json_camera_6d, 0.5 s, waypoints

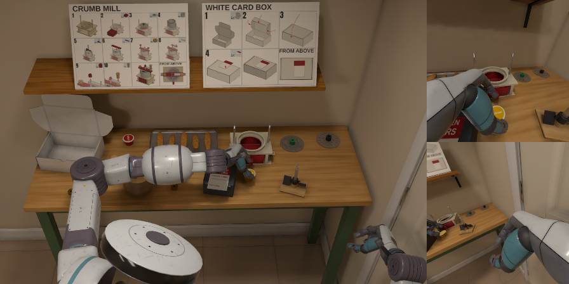R 474 327 1587, -58 22 78, 59 -55 60, 17, tips 22 31 153, 23 84 155, 9 54 93. L 144 101 1918, 57 56 60, 5 71 -70, 42, tips 21 -15 153, 21 -100 155, 8 -55 93. Base. Camera 2303, 1 -72 -69
{"right": {"position": [0.474, 0.327, 1.587], "rotation": [-0.560, -0.807, -0.185, 0.590, -0.546, 0.595], "gripper": 0.017, "thumb": [0.022, 0.031, 0.153], "index": [0.023, 0.084, 0.155], "middle": [0.009, 0.054, 0.093]}, "left": {"position": [0.144, 0.101, 1.918], "rotation": [0.817, -0.436, -0.377, 0.053, 0.708, -0.704], "gripper": 0.042, "thumb": [0.021, -0.015, 0.153], "index": [0.021, -0.100, 0.155], "middle": [0.008, -0.055, 0.093]}, "base": [0.000, 0.000, 0.000]}

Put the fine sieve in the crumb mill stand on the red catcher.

{"right": {"position": [0.474, 0.328, 1.588], "rotation": [-0.566, -0.803, -0.186, 0.586, -0.551, 0.594], "gripper": 0.017, "thumb": [0.022, 0.031, 0.153], "index": [0.022, 0.084, 0.155], "middle": [0.009, 0.054, 0.093]}, "left": {"position": [0.162, 0.088, 1.901], "rotation": [0.791, -0.570, -0.224, 0.349, 0.720, -0.601], "gripper": 0.041, "thumb": [0.021, -0.015, 0.153], "index": [0.021, -0.100, 0.155], "middle": [0.008, -0.055, 0.093]}, "base": [0.000, 0.000, 0.001]}
